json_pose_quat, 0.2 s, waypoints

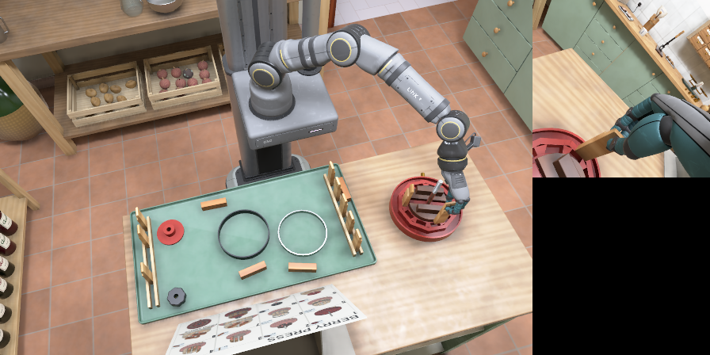R 561 348 158, 2 -2 -100, 100 -5 2, 3, tips 12 33 105, 18 49 105, 4 49 105. Base. Camera 943 -174 1128, -51 8 -85, 23 97 -5
{"arm": {"position": [0.561, 0.348, 0.158], "rotation": [0.014, 0.726, 0.688, 0.000], "gripper": 0.003, "thumb": [0.012, 0.033, 0.105], "index": [0.018, 0.049, 0.105], "middle": [0.004, 0.049, 0.105]}, "base": [0.000, 0.000, 0.000]}

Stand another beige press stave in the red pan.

{"arm": {"position": [0.560, 0.348, 0.148], "rotation": [0.014, 0.727, 0.687, 0.002], "gripper": 0.000, "thumb": [0.012, 0.044, 0.101], "index": [0.017, 0.043, 0.104], "middle": [0.004, 0.043, 0.103]}}
